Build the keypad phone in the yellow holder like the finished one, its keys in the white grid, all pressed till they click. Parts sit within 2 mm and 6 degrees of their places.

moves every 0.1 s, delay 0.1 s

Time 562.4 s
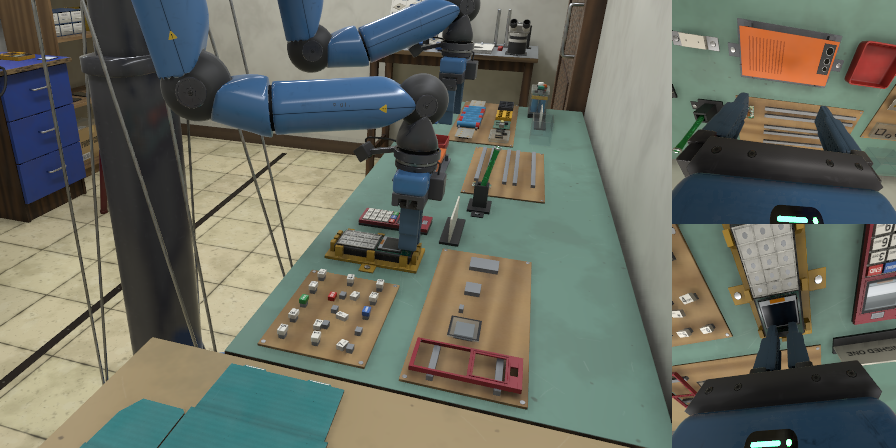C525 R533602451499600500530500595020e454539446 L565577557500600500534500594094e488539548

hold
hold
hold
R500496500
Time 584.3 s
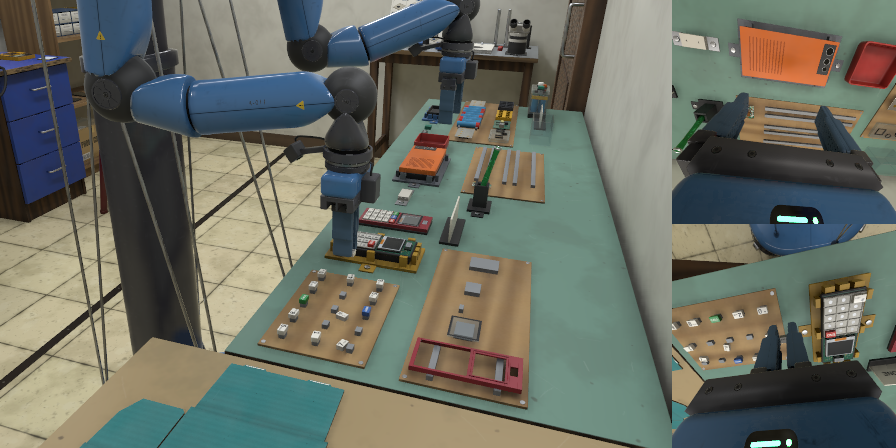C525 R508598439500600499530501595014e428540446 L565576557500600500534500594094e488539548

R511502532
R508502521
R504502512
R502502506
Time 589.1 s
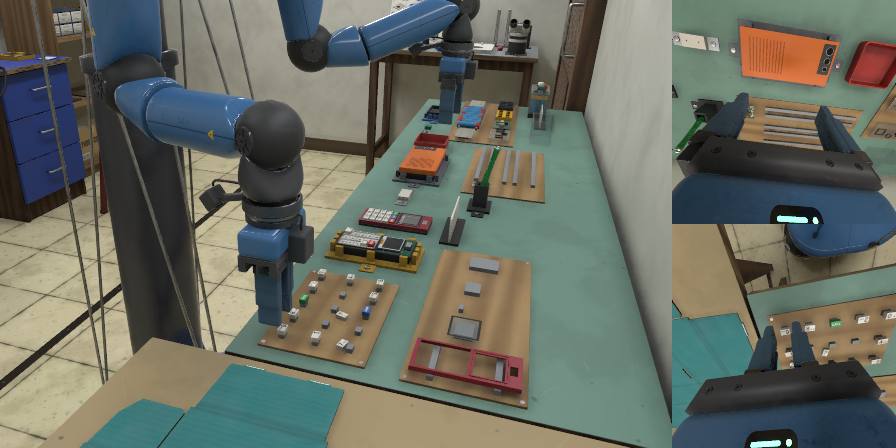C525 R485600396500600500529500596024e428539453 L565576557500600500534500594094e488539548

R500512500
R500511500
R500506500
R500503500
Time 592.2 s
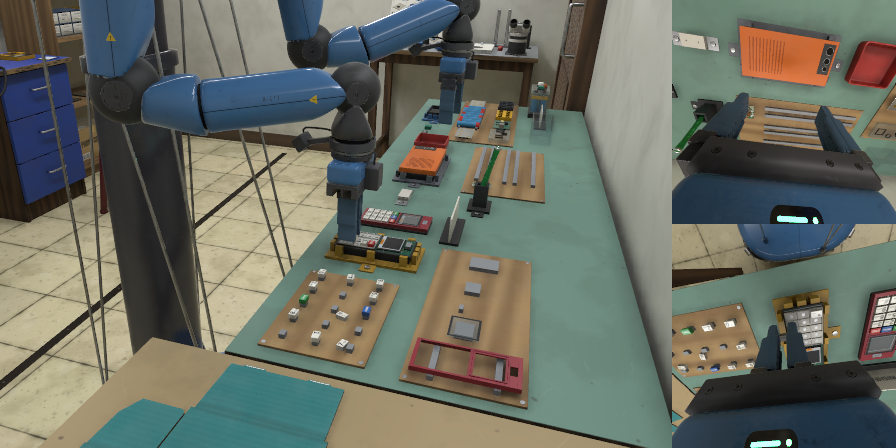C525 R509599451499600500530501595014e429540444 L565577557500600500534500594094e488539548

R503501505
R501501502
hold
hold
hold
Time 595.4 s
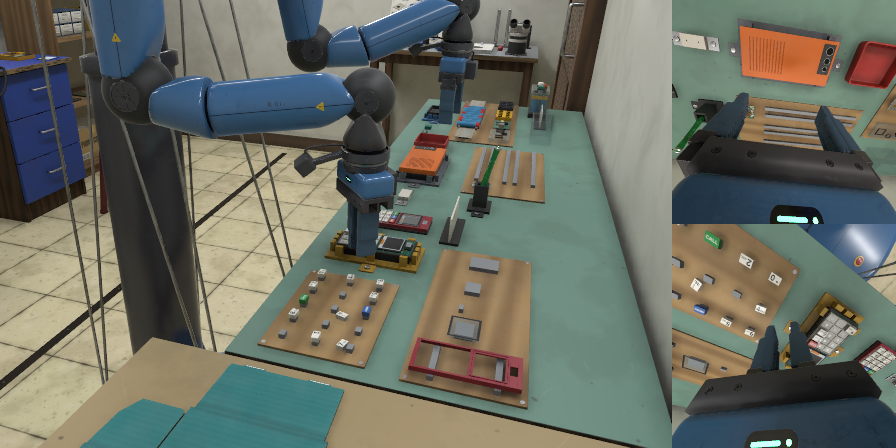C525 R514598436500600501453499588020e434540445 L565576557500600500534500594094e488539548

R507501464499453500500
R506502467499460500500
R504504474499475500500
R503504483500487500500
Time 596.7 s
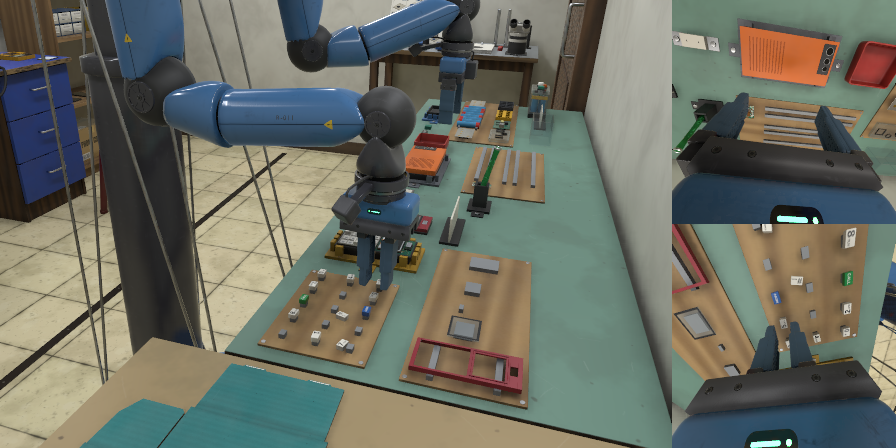C525 R518601417500600500407500536020e442540443 L565576557500600500534500594094e488539548

R500511501
R500506500
hold
hold
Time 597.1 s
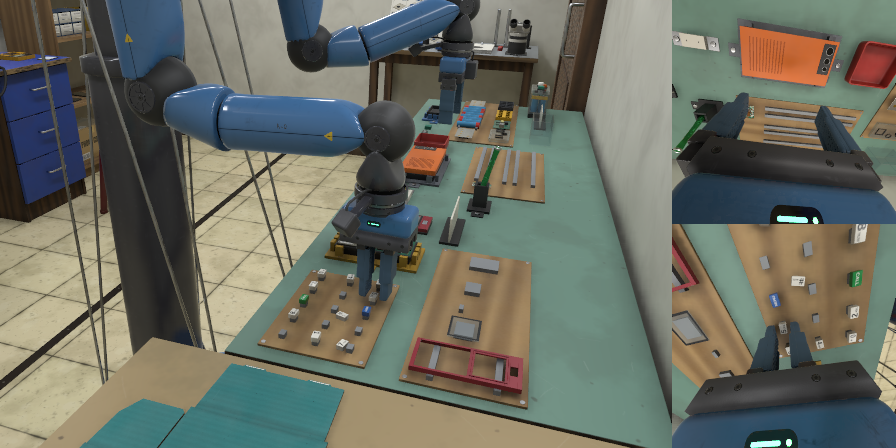C525 R518605418500600500407500536020e442540443 L565576557500600500534500594094e488539548

R500500500500500500481
hold
hold
hold
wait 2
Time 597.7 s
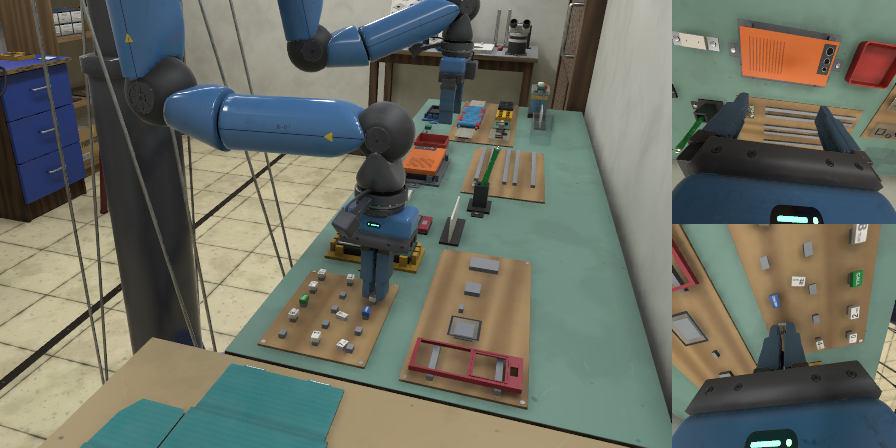C525 R518605418500600500407500536009e442540443 L565576557500600500534500594094e488539548

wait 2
R500492500
R500485502
R498485509
R498489518
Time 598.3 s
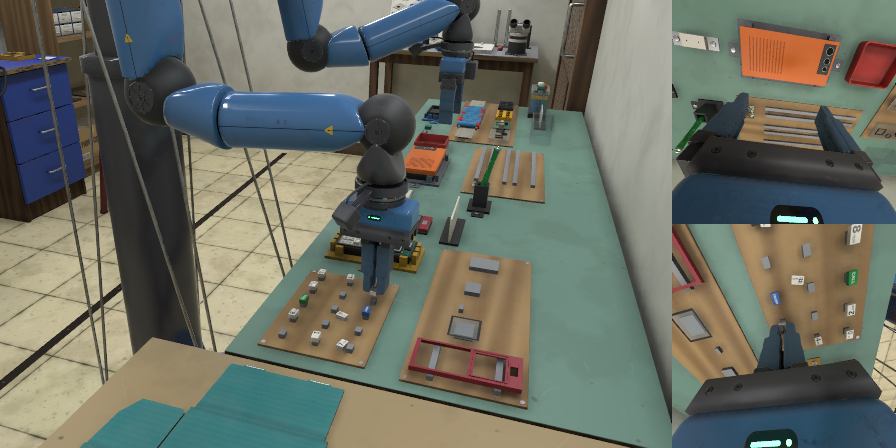C525 R518602418500600500407500536009e442540443 L565576557500600500534500594094e488539548

R498493532500498500500
R497496544501497500500
R496499549501497500500
R496500549500497500500
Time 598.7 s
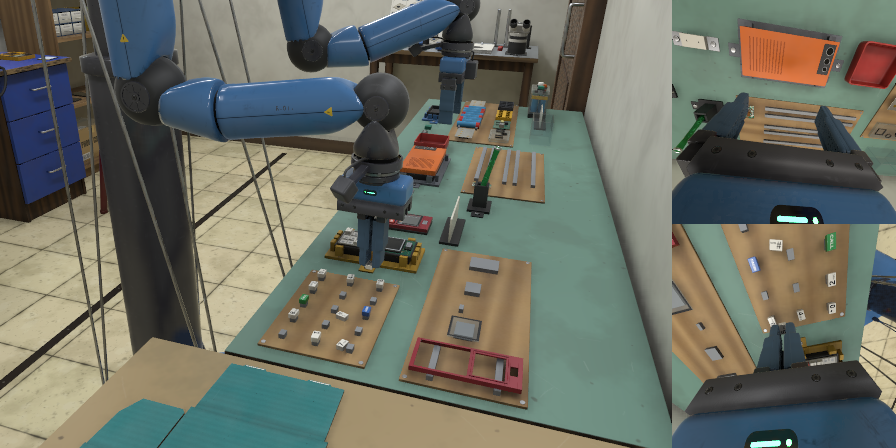C525 R517598431500600500406500534009e438540445 L565576557500600500534500594094e488539548

R496500547501497500500
R497501543501498500500
R498503532
R499503520501499500500
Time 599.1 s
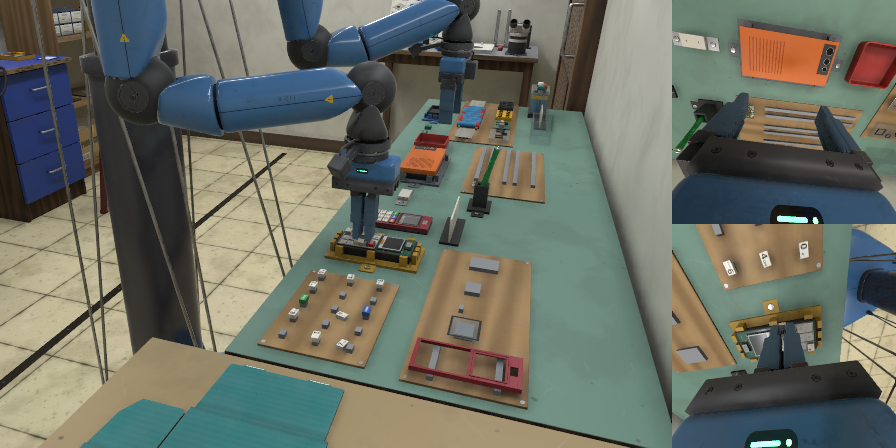C525 R514598452500600499405500530009e435540445 L565576557500600500534500594094e488539548

R500502511
R500501506
hold
hold
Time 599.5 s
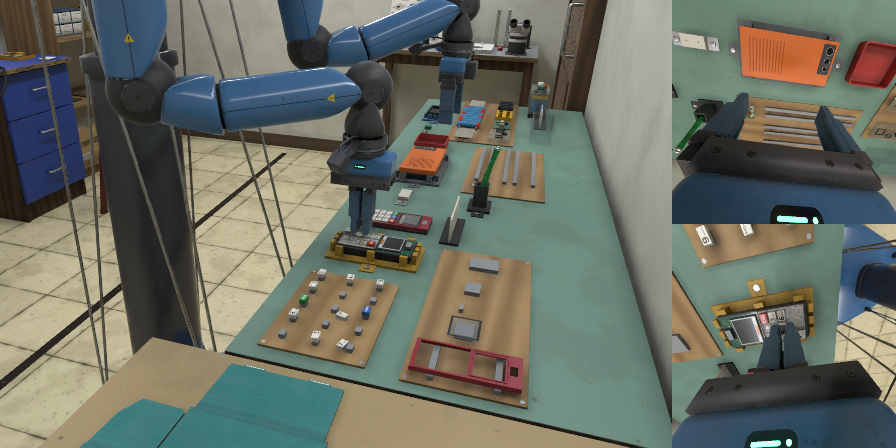C525 R514599458500600500404500530009e435540444 L565576557500600500534500594094e488539548

R500500500
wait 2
R500504500
R500509500
R500511500
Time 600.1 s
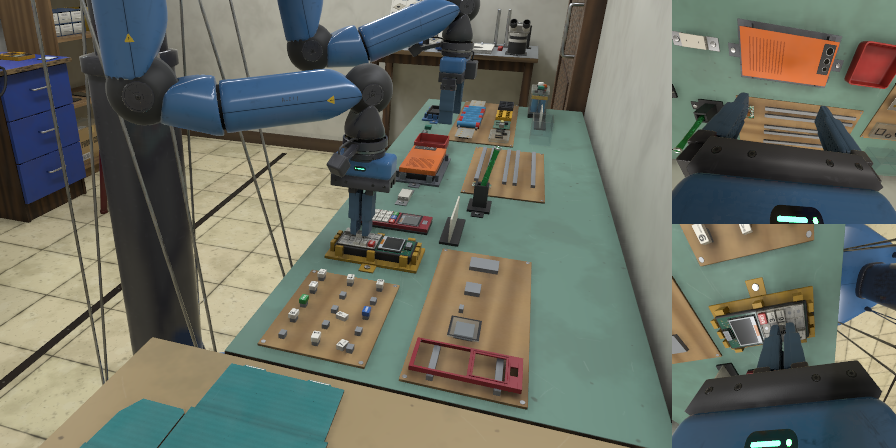C525 R514601458500600500404500530009e435540445 L565576557500600500534500594094e488539548

R500511500
R500510500
hold
hold
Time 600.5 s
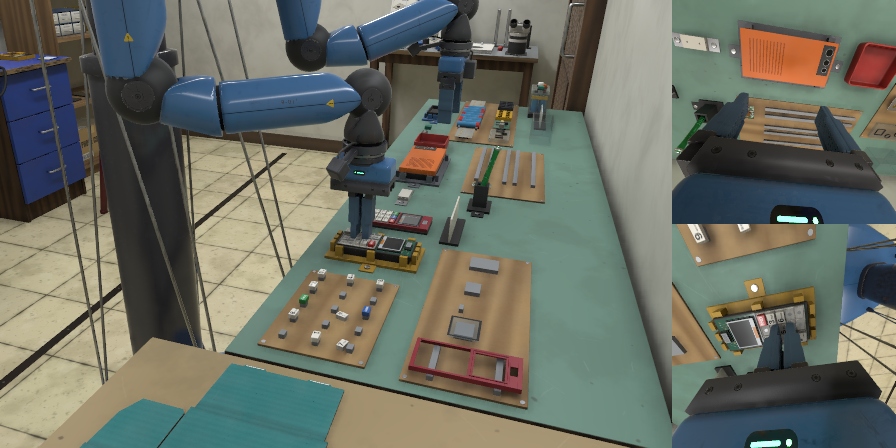C525 R514602458500600499405500530009e436540445 L564576558500600500534500594094e488539548

hold
hold
hold
R499505500
R499501500501500500510
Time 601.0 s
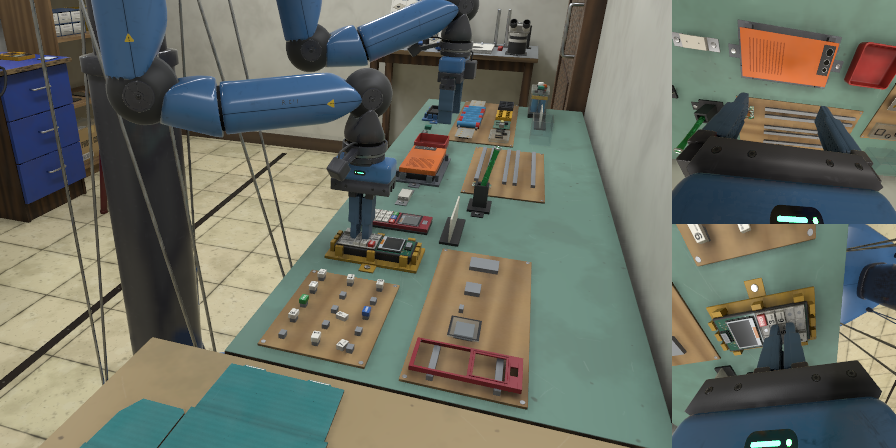C525 R514602458500600499405500530009e436540445 L564576557500600500534500594094e488539548

R500500500500500500506
R500500500500500500500
hold
hold
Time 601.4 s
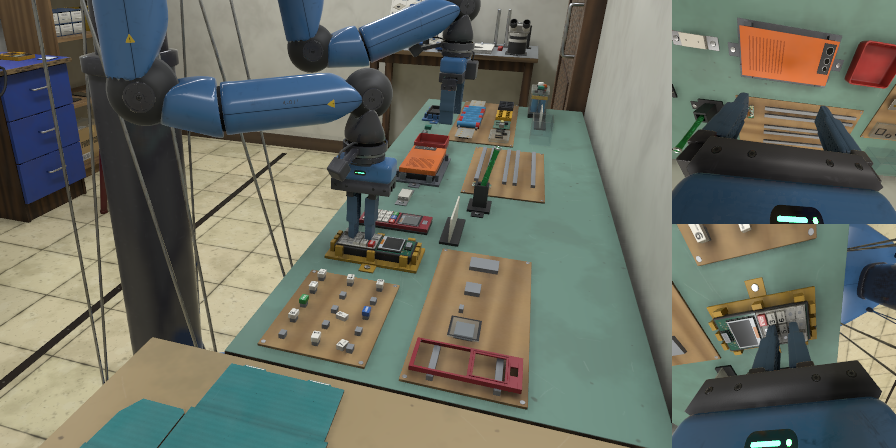C525 R514602458500600500405500530019e435540444 L565577557500600500534500594094e488539548

hold
hold
hold
R500493500
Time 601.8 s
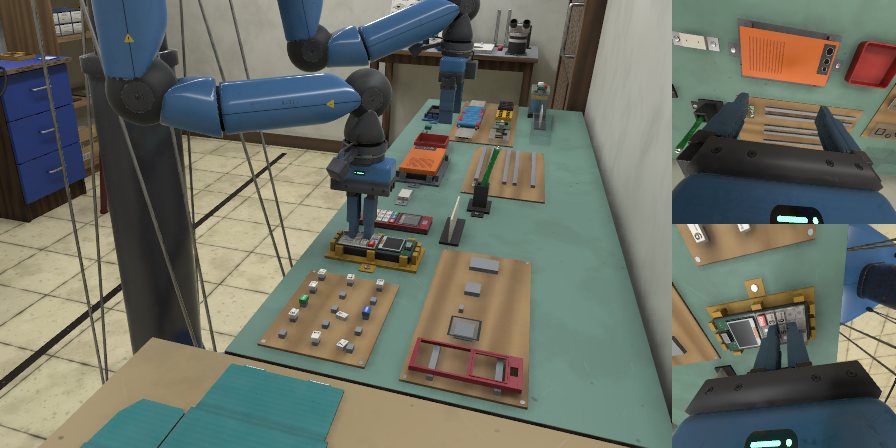C525 R514602458500600500405500530015e435540445 L565576557500600500534500594094e488539548

R499487499500500500503
R499491491
R500497481
R500500468500499500500
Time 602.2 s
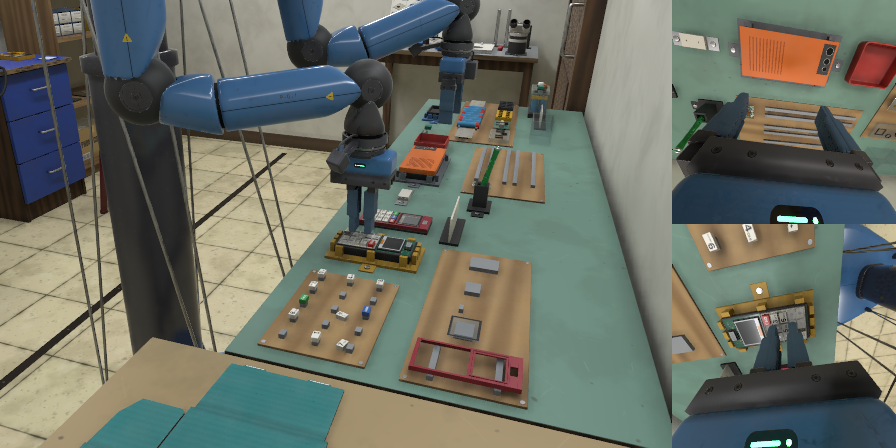C525 R514598455500600500405500530016e435540444 L565576557500600500534500594094e488539548

R500500458
R499500453500499500500
R499500451500498500500
R500500451
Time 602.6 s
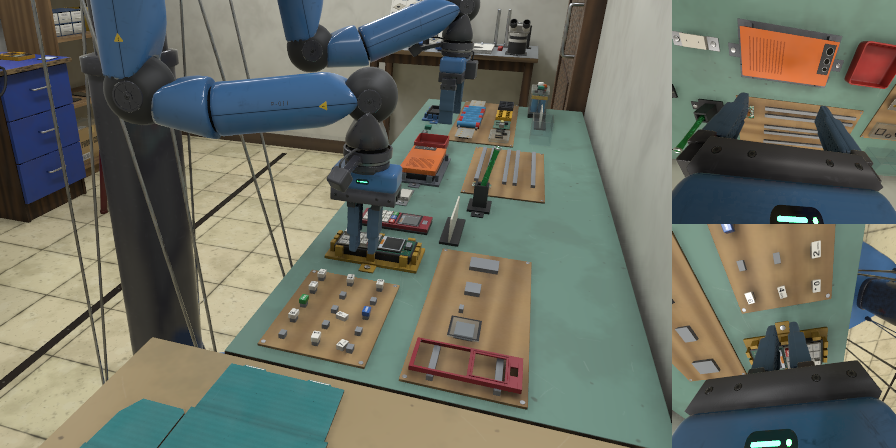C525 R514598437500600501404500528018e434540445 L565576557500600500534500594094e488539548

R500500451499499500500
R500501455
R500502461499499500500
R500503471
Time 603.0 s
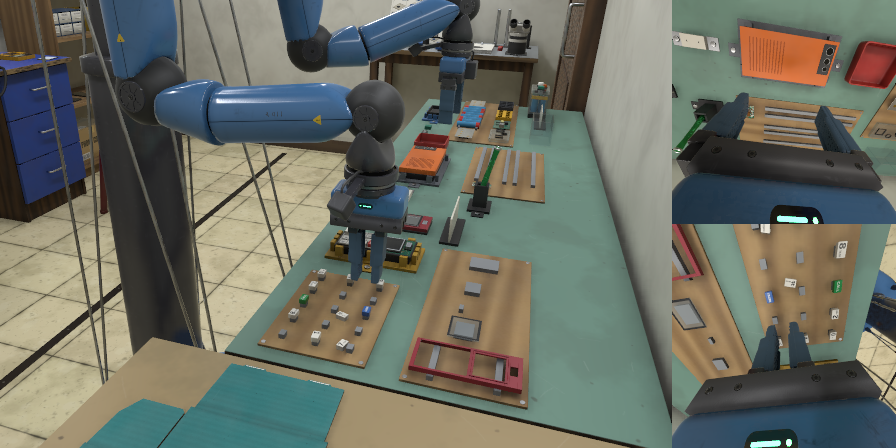C525 R515599416500600501404500526018e439540444 L565576557500600500534500594094e488539548

R500504482
R500503490
R500502495
hold
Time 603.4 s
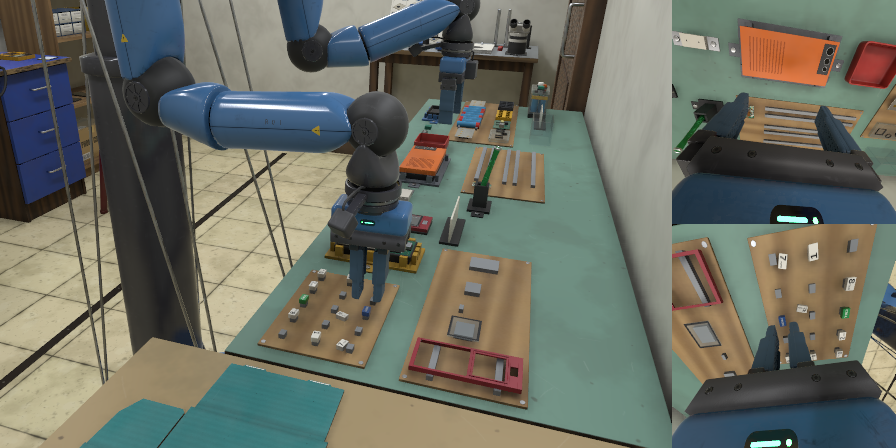C525 R515600409500600500403500526018e442540442 L565576557500600500534500594094e488539548

hold
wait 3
R500506500500501500500
R500512499500502500500
R500511499500502500500
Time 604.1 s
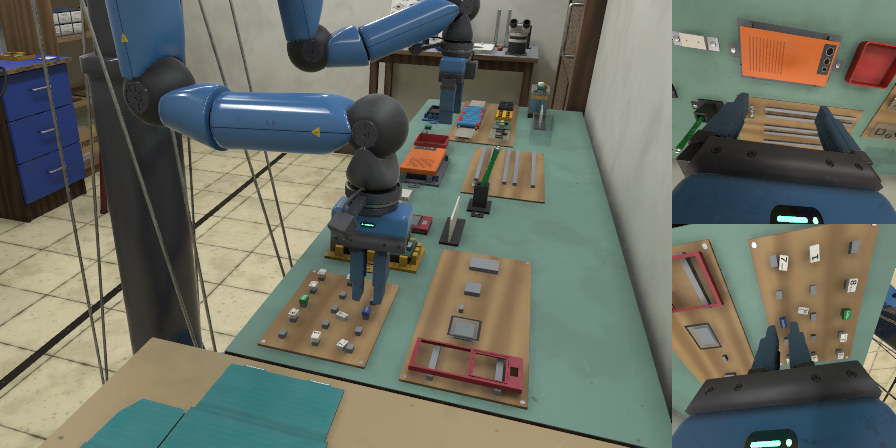C525 R515601409500600500404500526018e442540442 L565576557500600500534500594094e488539548

R500506500
R499503500
hold
hold
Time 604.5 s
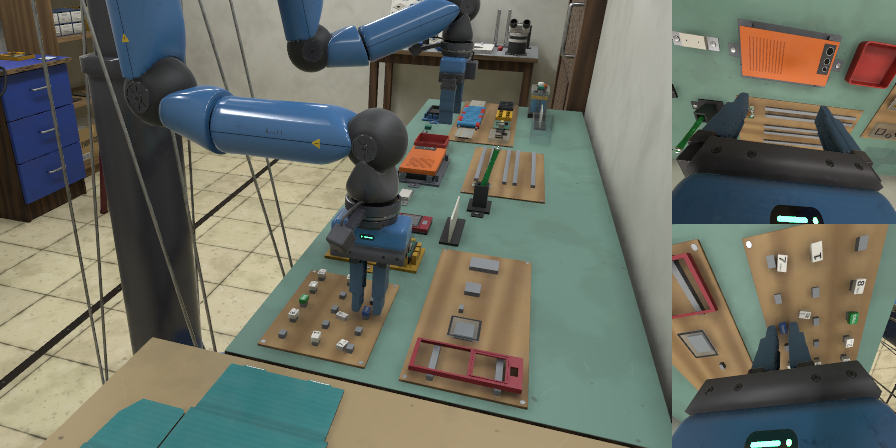C525 R515605409500600500404500528018e442540442 L565576557500600500534500594094e488539548

R500499500500500500483
hold
hold
hold
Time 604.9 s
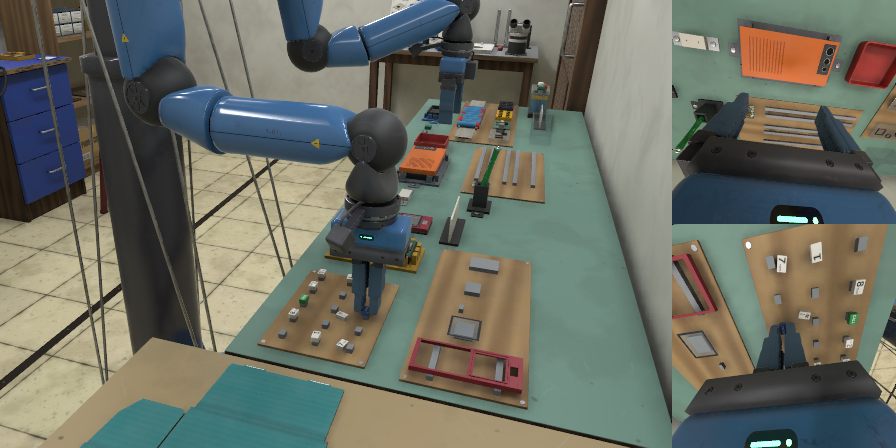C525 R515605409500600500404500528009e442540442 L565576557500600500534500594094e488539548

hold
hold
R500492500
R500485502
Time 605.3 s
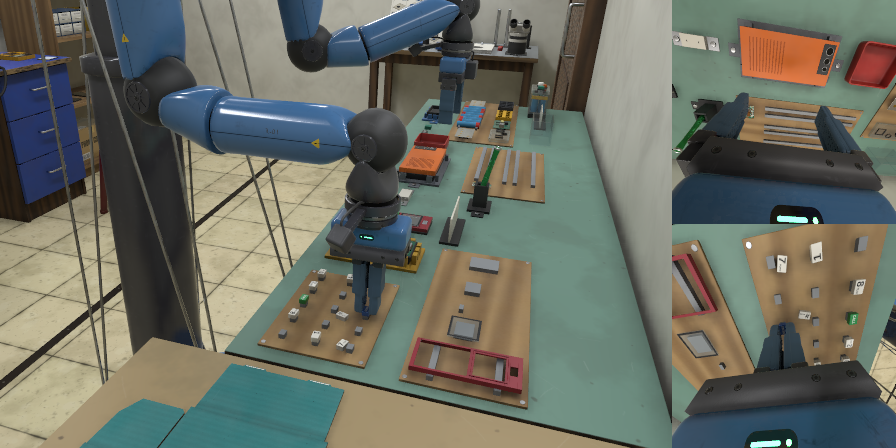C525 R515604409500600500404500528009e442540442 L565576557500600500534500594094e488539548

R501486509
R502490517
R503493529
R505496540
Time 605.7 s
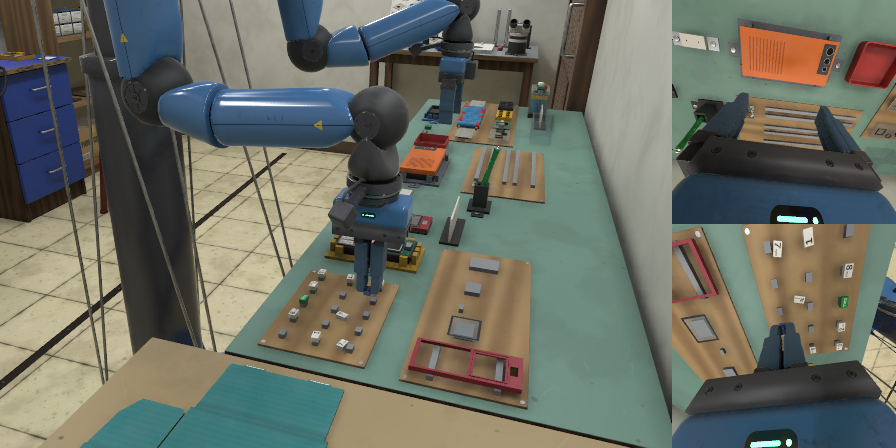C525 R515599414500600500404500528009e441540443 L565576557500600500534500594094e488539548

R506498546500501500500
R506499548
R506500547
R506501546
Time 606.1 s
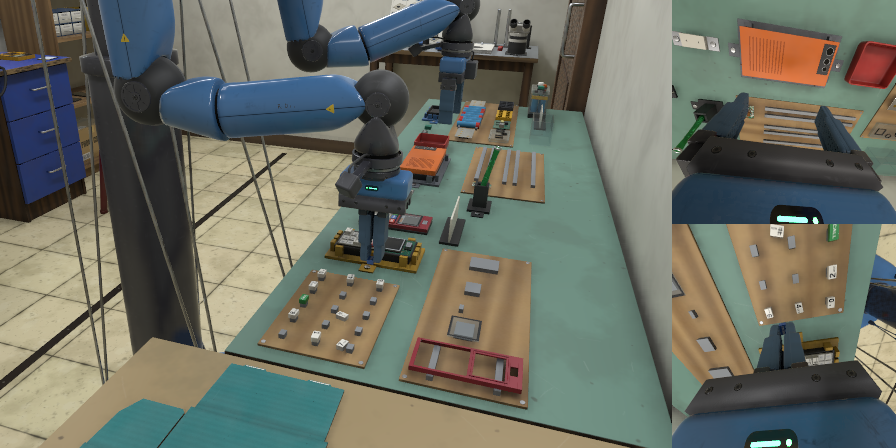C525 R517598435500600499404500529009e438540444 L565576557500600500534500594094e488539548

R505501544501501500500
R505501538
R504502527
R503502517
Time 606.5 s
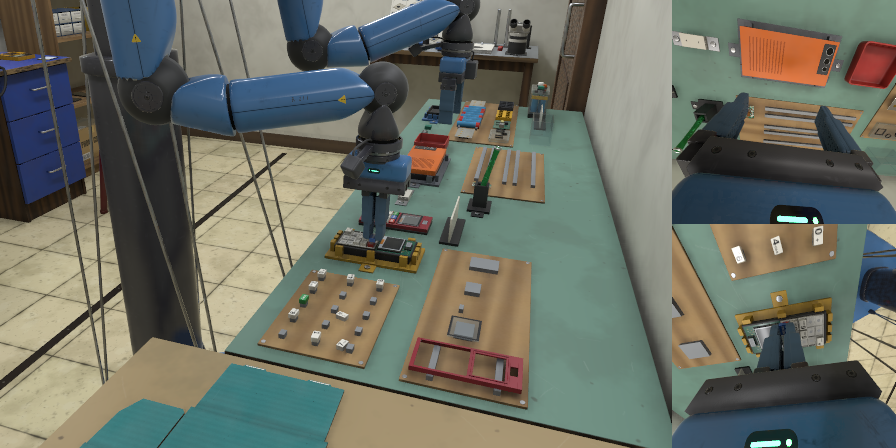C525 R519598452500600499405500530009e439540445 L565576557500600500534500594094e488539548

R501502510
R500502505
R500501502
hold
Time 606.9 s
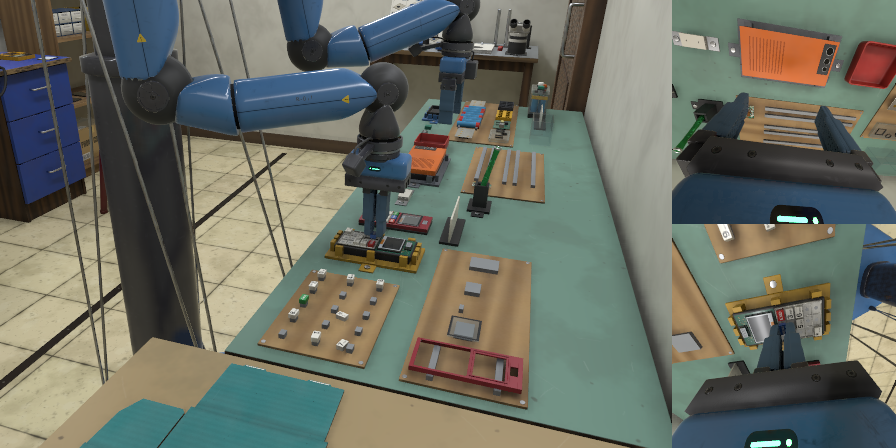C525 R520599456500600500405500530009e440540445 L565576557500600500534500594094e488539548

hold
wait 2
R500504500
R500508500
R500511500
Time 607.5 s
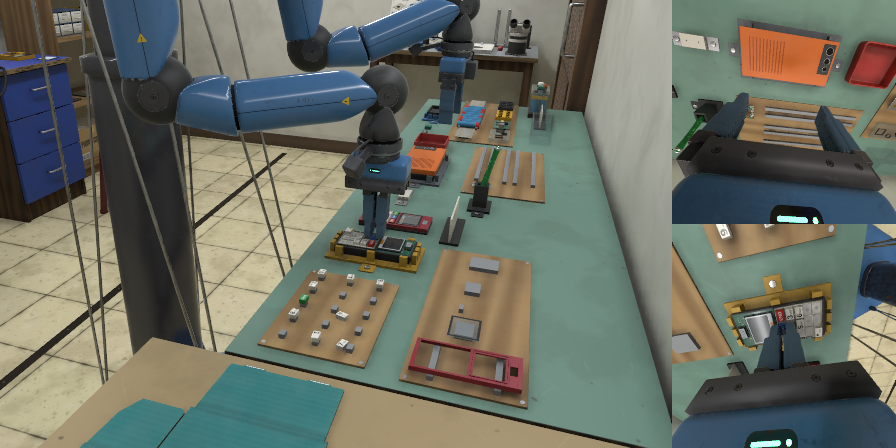C525 R520601456500600500405500530009e440540445 L565576557500600500534500594094e488539548

R500511500500499500500
R500511500
hold
hold
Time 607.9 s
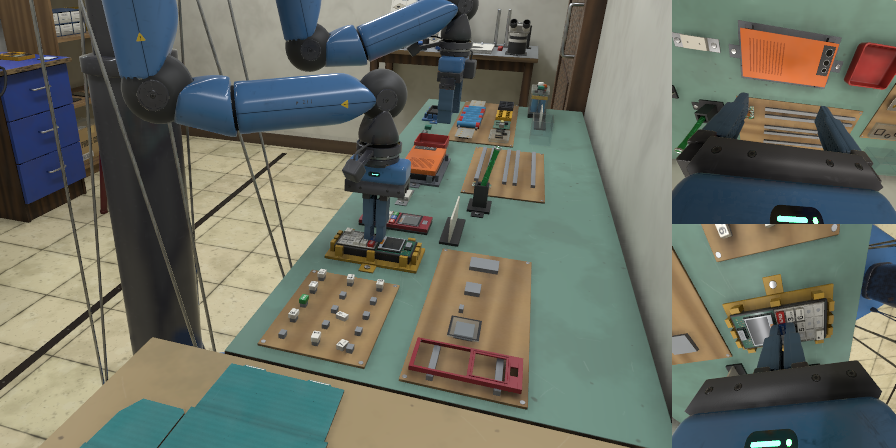C525 R520602456500600499404501529009e441540445 L564576557500600500534500594094e488539548

hold
hold
hold
R500505500
R500501500501500500510
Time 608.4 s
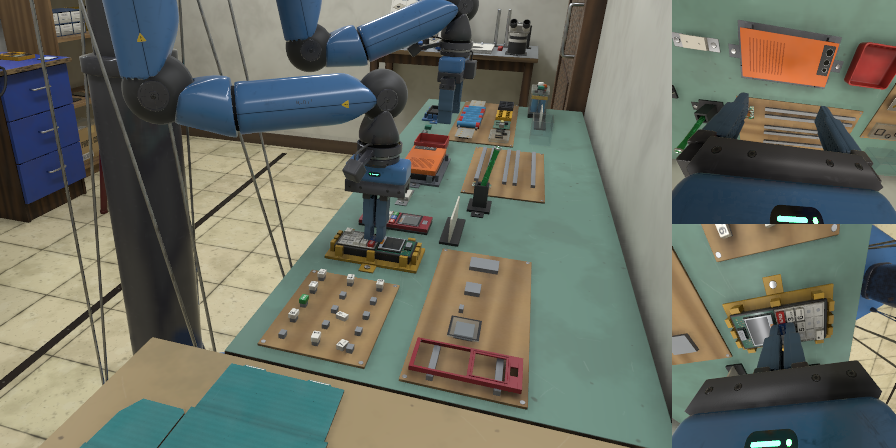C525 R520602456500600499404500529009e441540445 L564576557500600500534500594094e488539548

R500500501501500500506
hold
hold
R499499500
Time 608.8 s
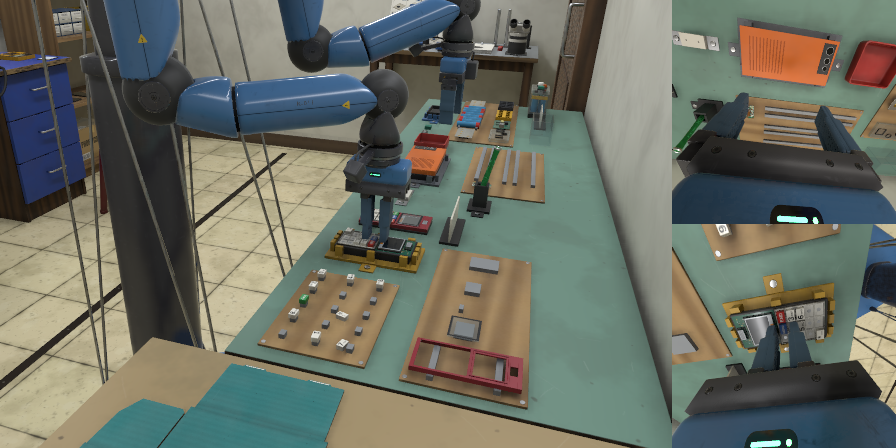C525 R520602457500600500404500529015e441540445 L565576557500600500534500594094e488539548

hold
hold
hold
hold
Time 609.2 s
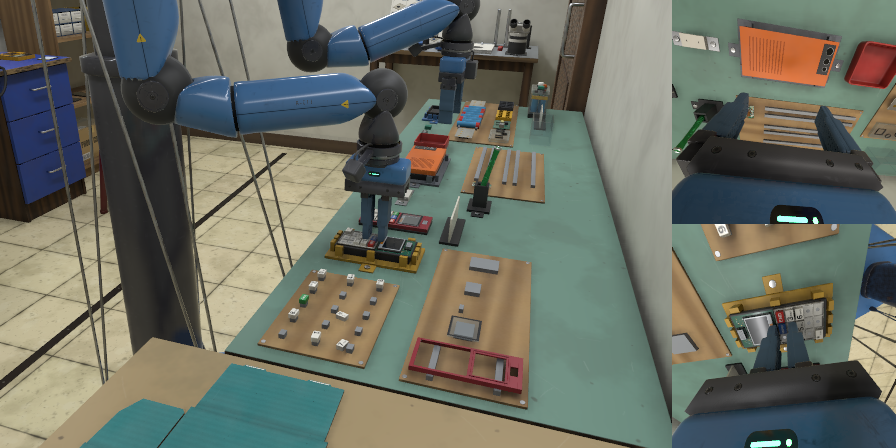C525 R520601457500600500404500529015e440540445 L565576557500600500534500594094e488539548

R500500500
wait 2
R500493500
R499488499500500500503
R495491492
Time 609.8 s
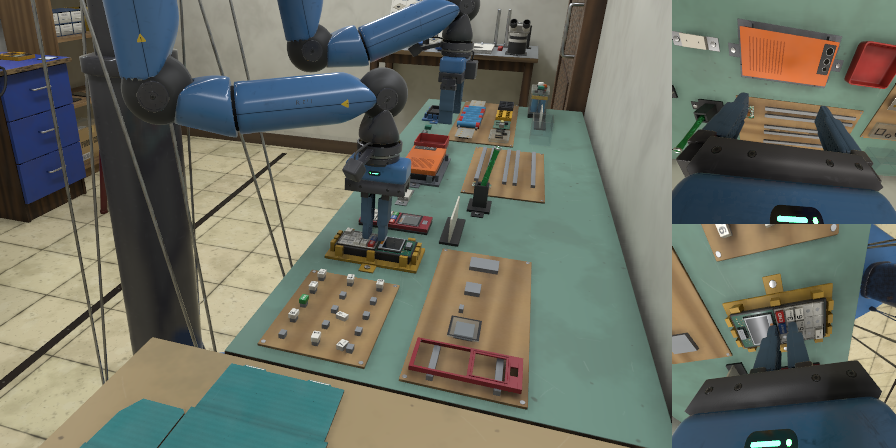C525 R520600457500600500404500529015e440540445 L565576557500600500534500594094e488539548

R489497483
R482500472
R476500463
R473500459
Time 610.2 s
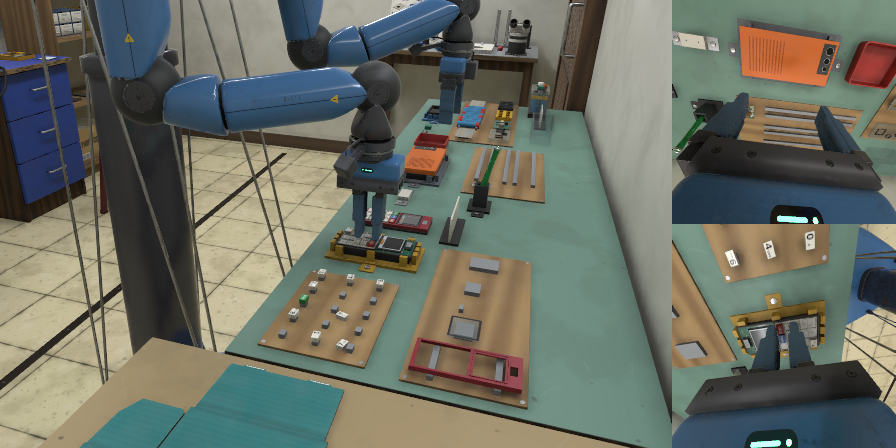C525 R515598449500600500404500529018e435540445 L565577557500600500534500594094e488539548

R473500459
R473500458
R473500458
R474502461
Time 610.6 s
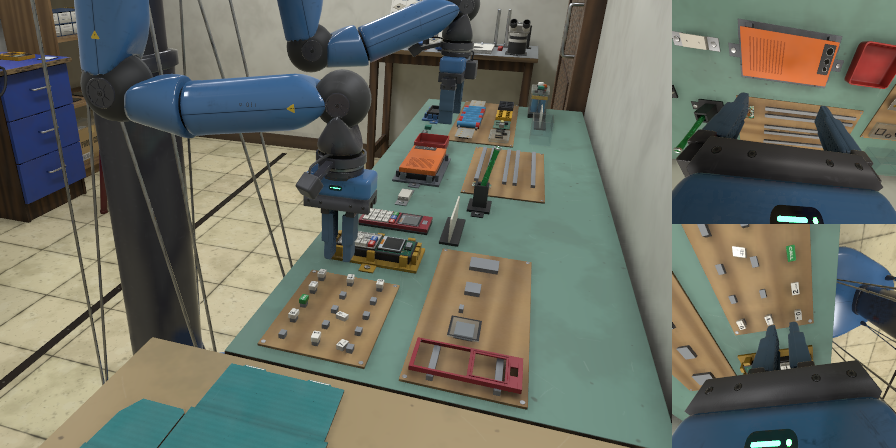C525 R504598430500600501404500529018e425539447 L565576557500600500534500594094e488539548

R477503465
R483504474
R490504483
R495503490
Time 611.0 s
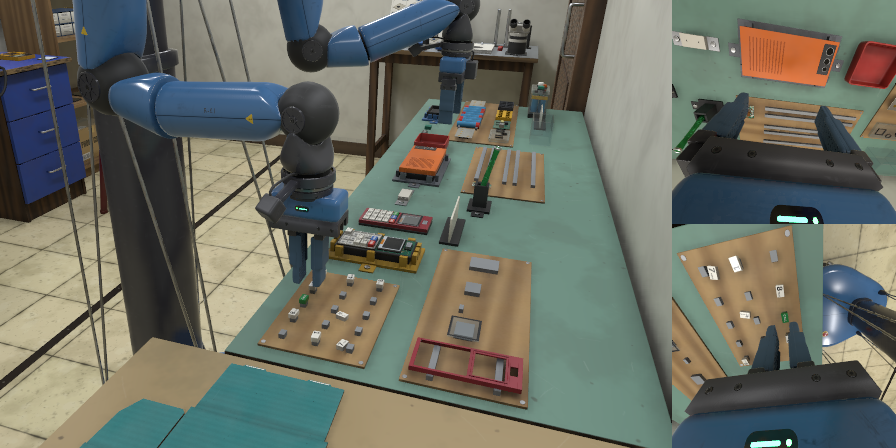C525 R494599415500600501404500529018e423539452 L565576557500600500534500594094e488539548

R497502495
R499501498
hold
hold
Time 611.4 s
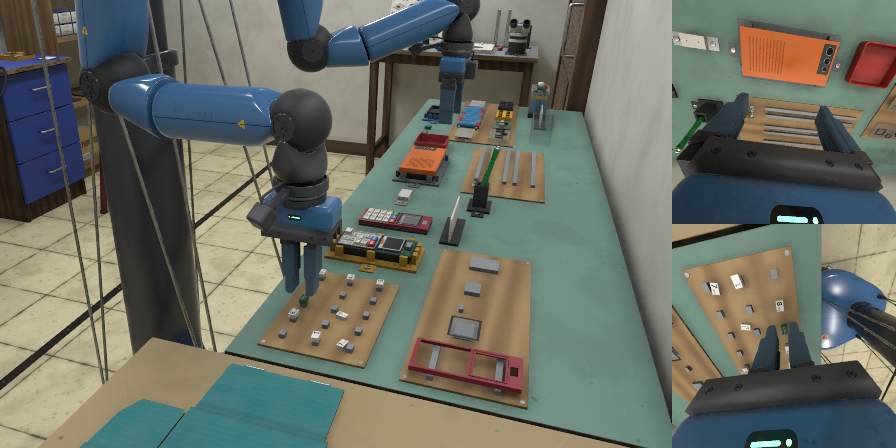C525 R493600412500600500404500529018e423539452 L565576557500600500534500594094e488539548

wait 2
R500506500
R500512500
R500511500
R499506500
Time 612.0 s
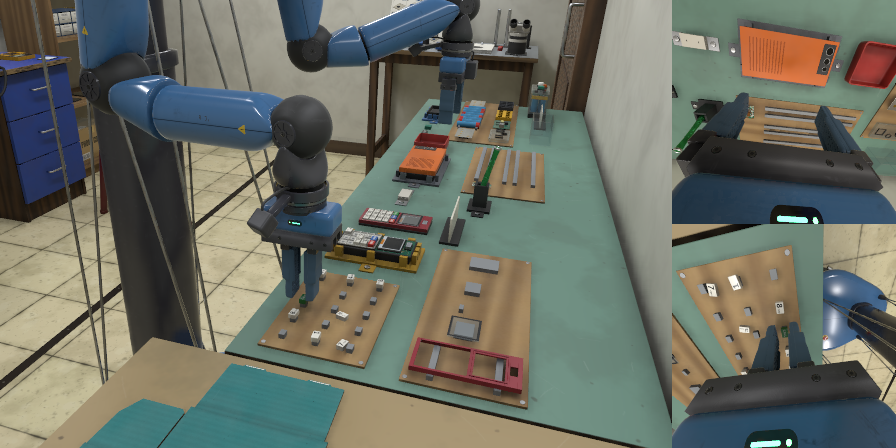C525 R493603412500600500404500529018e424539452 L565576557500600500534500594094e488539548

hold
R500501500
R500500500500500500483
hold
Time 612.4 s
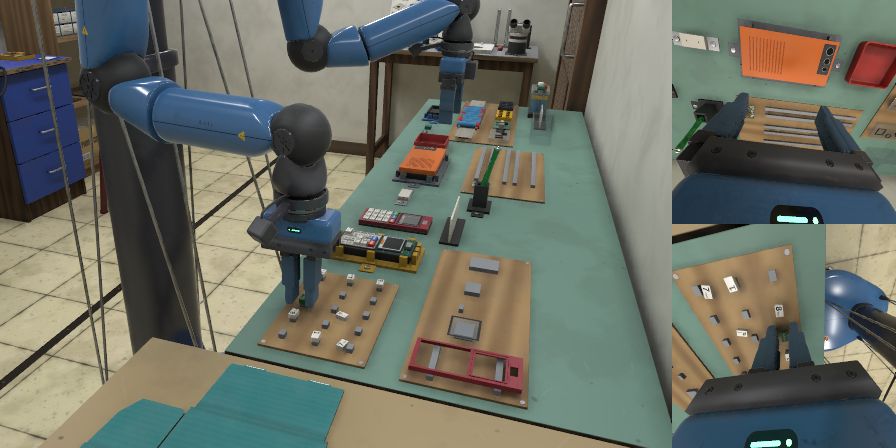C525 R493605412500600500404500529018e424539452 L565576557500600500534500594094e488539548

hold
hold
hold
hold
hold
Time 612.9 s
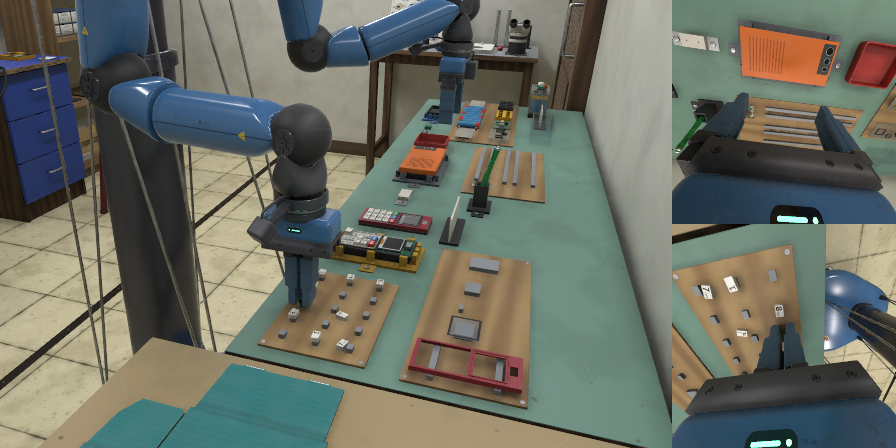C525 R492605412500600500404500529009e423539452 L565576557500600500534500594094e488539548

hold
R500492500
R501485502500502500500
R505485509500511500500
R510489516500522500500
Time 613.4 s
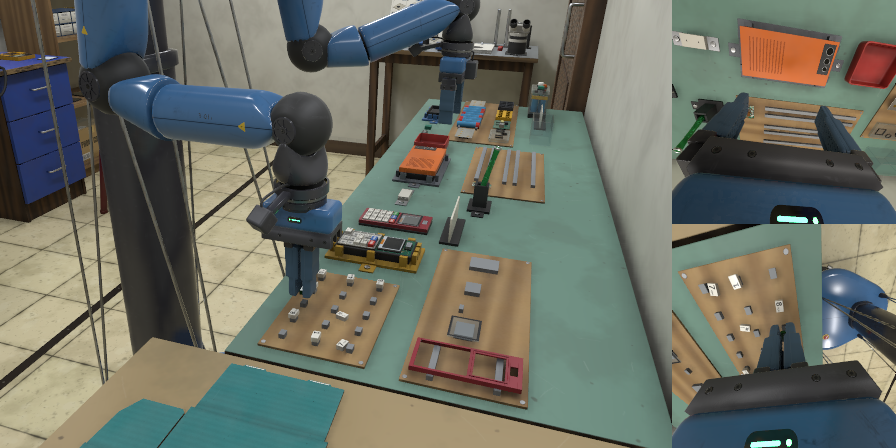C525 R493601413500600500405500533009e423539452 L565576557500600500534500594094e488539548

R513493521500534500500
R515497523500543500500
R515499523501547500500
R514499522501548500500
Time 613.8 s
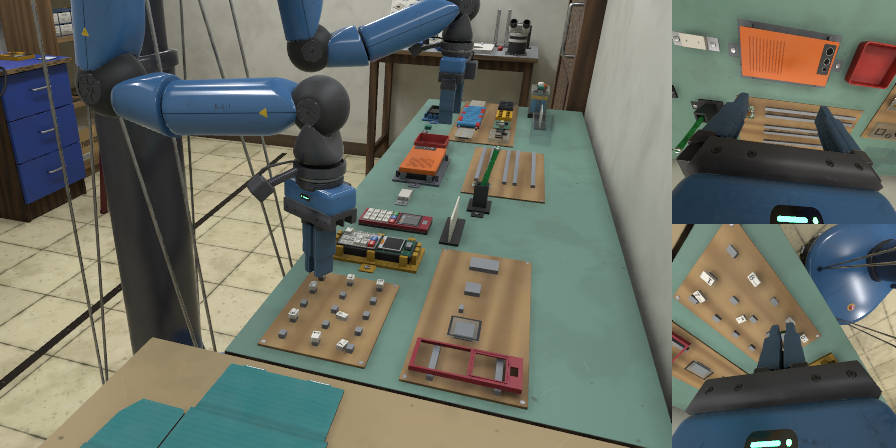C525 R499598423500600499437501578009e423539450 L565576557500600500534500594094e488539548

R513500523500549500500
R514500523500550500500
R515500522501550499500
R514500523501549499500
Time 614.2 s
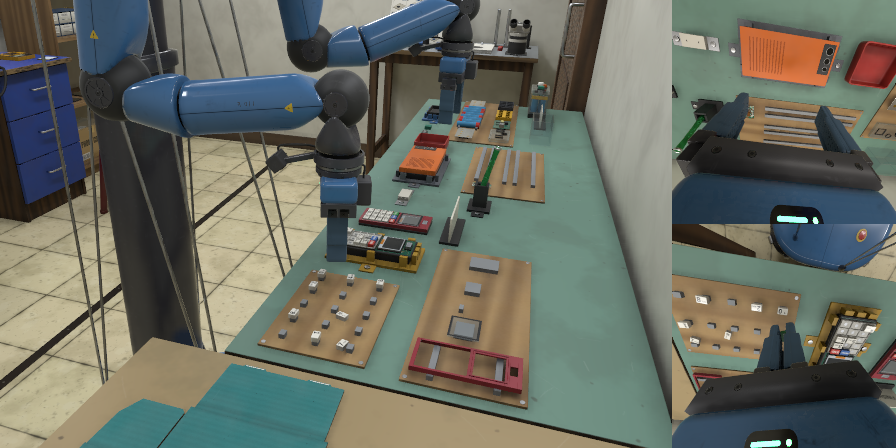C525 R505598433500600499507501600009e426540447 L565576557500600500534500594094e488539548

R514500523500549500500
R514499522500549500500
R514499523501550499500
R515500524501551499500
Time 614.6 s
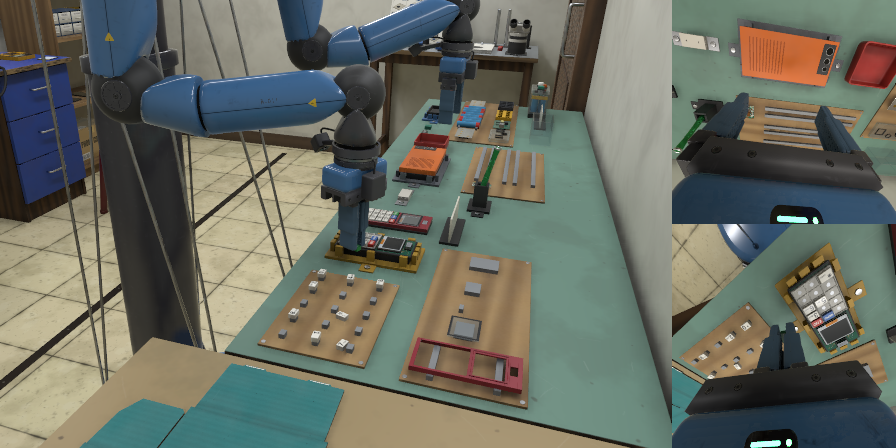C525 R511598443500600500574501568009e430540445 L565576557500600500534500594094e488539548

R515500524500552500500
R515500524500552500500
R515501524501545500500
R513502520501532500500
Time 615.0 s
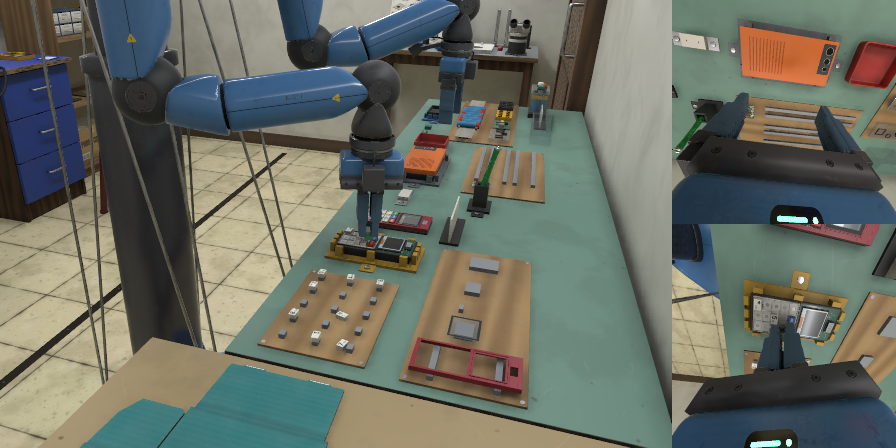C525 R517598454500600500600500497009e437540445 L565576557500600500534500594094e488539548

R509502515500520500500
R505502509500510499500
R503501505500504499500
hold
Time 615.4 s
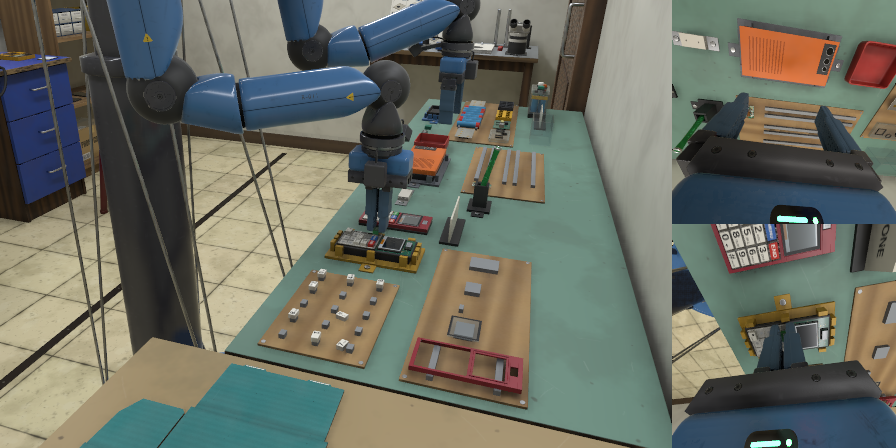C525 R521599460500600500596500471009e442540446 L565577557500600500534500594094e488539548

hold
hold
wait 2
R500504499
R500509499
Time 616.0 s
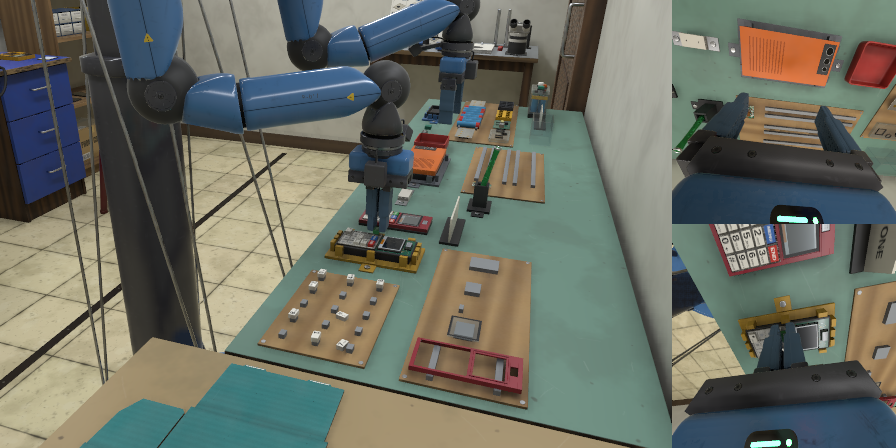C525 R521599461500600500595500470009e442540446 L565576557500600500534500594094e488539548

R500511500
R500511500
R499512500
hold
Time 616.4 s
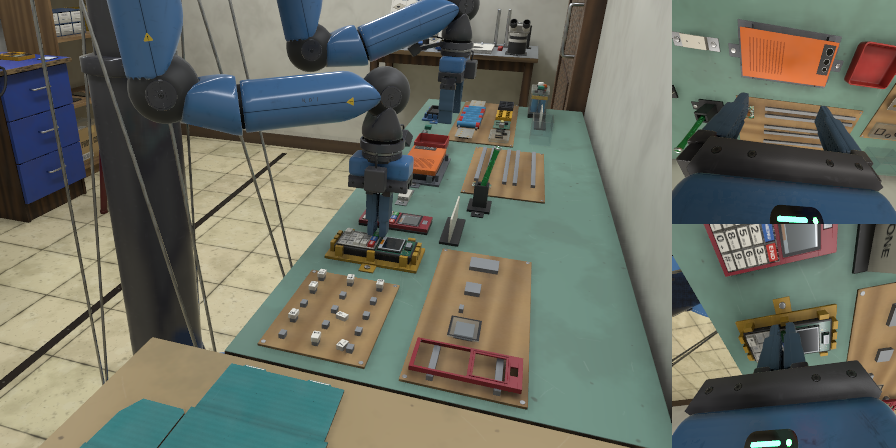C525 R521602461500600499595499470009e443540446 L564576557500600500534500594094e488539548

hold
R499505499
R499501499501500501510
R499500500501500501506
